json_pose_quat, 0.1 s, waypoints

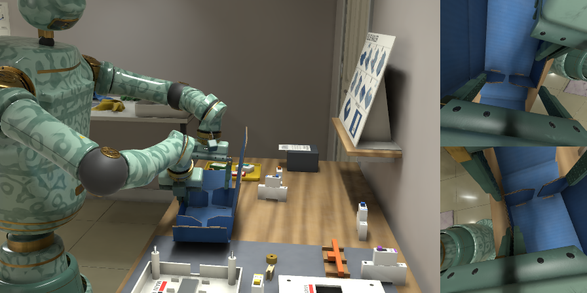R 435 33 46, -4 50 -86, 100 3 -2, 4. L 485 102 82, -7 0 -100, -100 -2 7, 110. Base. Camera 679 -1213 533, -11 96 -25, 99 12 1
{"right": {"position": [0.435, 0.033, 0.046], "rotation": [0.196, -0.675, -0.690, -0.174], "gripper": 0.004}, "left": {"position": [0.485, 0.102, 0.082], "rotation": [0.024, 0.715, -0.698, -0.025], "gripper": 0.110}, "base": [0.000, 0.000, 0.000]}

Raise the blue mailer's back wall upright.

{"right": {"position": [0.439, 0.033, 0.043], "rotation": [0.193, -0.678, -0.686, -0.179], "gripper": 0.005}, "left": {"position": [0.482, 0.102, 0.067], "rotation": [-0.001, 0.715, -0.699, 0.002]}}
